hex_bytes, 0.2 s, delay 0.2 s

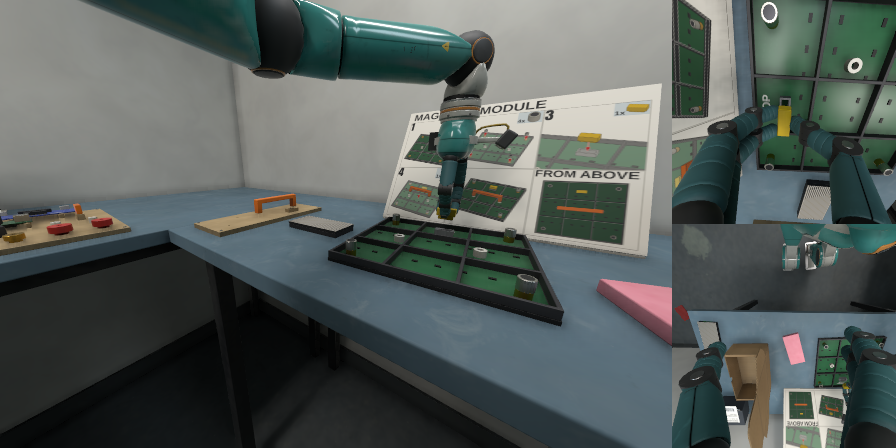R 232 -145 -9, 0 100 0, -84 0 54, 126, tips 0 -75 146, 12 74 147, -12 74 147. L 204 83 406, 0 100 0, -55 0 -84, 9, tips 0 13 144, 12 -12 146, -12 -13 146. Base. Head 33 16. Camera 940, 0 27 96, 100 0 0

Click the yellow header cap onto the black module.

8008008008008008000008008008008008008008008008007FD7FB85881D802803FFF800800800800800800800800800800800800800800
